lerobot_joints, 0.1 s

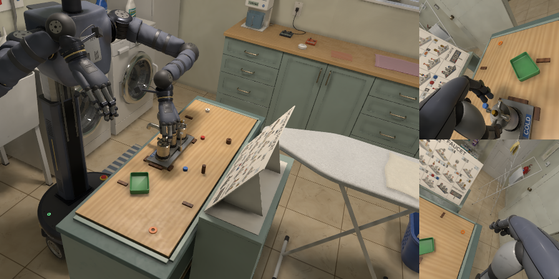R joints 83 57 -44 107 -110 103 -142, 529 -306 1259, 0 0 -100, 100 0 0, 96, tips 15 -12 123, 21 106 124, 4 106 125, -13 107 122, -28 104 102. L joints 73 31 -85 108 49 -64 46, 522 6 986, 0 0 -100, -81 58 0, 49, tips 15 -15 124, 23 -78 125, 6 -79 125, -10 -41 66, -21 -39 59. Torso joints 763. Base. Camera 1193 -857 1774, -39 72 -58, 83 55 12
{"right_j1.pos": 83.2, "right_j2.pos": 57.1, "right_j3.pos": -44.2, "right_j4.pos": 106.9, "right_j5.pos": -109.5, "right_j6.pos": 102.6, "right_j7.pos": -141.6, "right_grip.pos": 100, "right_thumb_x.pos": 14.9, "right_thumb_y.pos": -12.0, "right_thumb_z.pos": 123.1, "right_index_x.pos": 21.1, "right_index_y.pos": 105.6, "right_index_z.pos": 124.2, "right_middle_x.pos": 3.9, "right_middle_y.pos": 106.3, "right_middle_z.pos": 125.3, "right_ring_x.pos": -12.6, "right_ring_y.pos": 106.7, "right_ring_z.pos": 121.6, "right_little_x.pos": -28.2, "right_little_y.pos": 104.4, "right_little_z.pos": 102.2, "left_j1.pos": 73.1, "left_j2.pos": 30.6, "left_j3.pos": -84.5, "left_j4.pos": 107.6, "left_j5.pos": 49.5, "left_j6.pos": -63.8, "left_j7.pos": 46.1, "left_grip.pos": 51, "left_thumb_x.pos": 14.7, "left_thumb_y.pos": -14.8, "left_thumb_z.pos": 124.2, "left_index_x.pos": 23.3, "left_index_y.pos": -78.2, "left_index_z.pos": 125.3, "left_middle_x.pos": 6.1, "left_middle_y.pos": -78.6, "left_middle_z.pos": 125.3, "left_ring_x.pos": -9.7, "left_ring_y.pos": -40.5, "left_ring_z.pos": 66.4, "left_little_x.pos": -21.2, "left_little_y.pos": -39.3, "left_little_z.pos": 59.4, "t1.pos": 762.5, "forward.pos": 0.0, "left.pos": 0.0, "turn_left.pos": 0.0}

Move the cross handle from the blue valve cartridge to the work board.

{"right_j1.pos": 83.2, "right_j2.pos": 57.1, "right_j3.pos": -44.2, "right_j4.pos": 106.9, "right_j5.pos": -109.5, "right_j6.pos": 102.6, "right_j7.pos": -141.6, "right_grip.pos": 100, "right_thumb_x.pos": 14.9, "right_thumb_y.pos": -12.0, "right_thumb_z.pos": 123.1, "right_index_x.pos": 21.1, "right_index_y.pos": 105.6, "right_index_z.pos": 124.3, "right_middle_x.pos": 3.9, "right_middle_y.pos": 106.3, "right_middle_z.pos": 125.3, "right_ring_x.pos": -12.6, "right_ring_y.pos": 106.7, "right_ring_z.pos": 121.6, "right_little_x.pos": -28.2, "right_little_y.pos": 104.3, "right_little_z.pos": 102.2, "left_j1.pos": 71.3, "left_j2.pos": 30.4, "left_j3.pos": -85.3, "left_j4.pos": 106.6, "left_j5.pos": 47.5, "left_j6.pos": -62.4, "left_j7.pos": 46.1, "left_grip.pos": 51, "left_thumb_x.pos": 14.8, "left_thumb_y.pos": -14.1, "left_thumb_z.pos": 124.3, "left_index_x.pos": 23.3, "left_index_y.pos": -78.2, "left_index_z.pos": 125.2, "left_middle_x.pos": 6.1, "left_middle_y.pos": -78.6, "left_middle_z.pos": 125.2, "left_ring_x.pos": -9.7, "left_ring_y.pos": -40.5, "left_ring_z.pos": 65.5, "left_little_x.pos": -21.5, "left_little_y.pos": -39.6, "left_little_z.pos": 58.9, "t1.pos": 762.6, "forward.pos": -0.1, "left.pos": 0.0, "turn_left.pos": 0.0}
